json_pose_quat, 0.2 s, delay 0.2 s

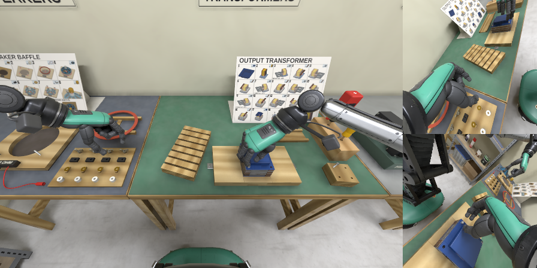R 383 -161 113, 3 1 -100, -26 97 0, 18, tips 15 30 125, 23 63 125, 6 63 126, -9 40 66, -22 39 59. L 402 264 165, -12 -12 -99, -71 70 1, 26, tips 15 -18 125, 15 -75 126, 6 -43 74, -10 -40 66, -22 -39 60. Base. Head 0 42. Camera 121 0 516, 68 0 -73, 0 -100 0
{"right": {"position": [0.383, -0.161, 0.113], "rotation": [0.015, -0.129, 0.992, 0.002], "gripper": 0.018, "thumb": [0.015, 0.030, 0.125], "index": [0.023, 0.063, 0.125], "middle": [0.006, 0.063, 0.126], "ring": [-0.009, 0.040, 0.066], "little": [-0.022, 0.039, 0.059]}, "left": {"position": [0.402, 0.264, 0.165], "rotation": [0.079, 0.384, -0.920, 0.030], "gripper": 0.026, "thumb": [0.015, -0.018, 0.125], "index": [0.015, -0.075, 0.126], "middle": [0.006, -0.043, 0.074], "ring": [-0.010, -0.040, 0.066], "little": [-0.022, -0.039, 0.060]}, "base": [0.000, 0.000, 0.000], "head": [-0.003, 0.733]}

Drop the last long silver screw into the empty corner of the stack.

{"right": {"position": [0.383, -0.161, 0.138], "index": [0.023, 0.064, 0.125], "little": [-0.022, 0.039, 0.060]}, "left": {"little": [-0.021, -0.039, 0.060]}}
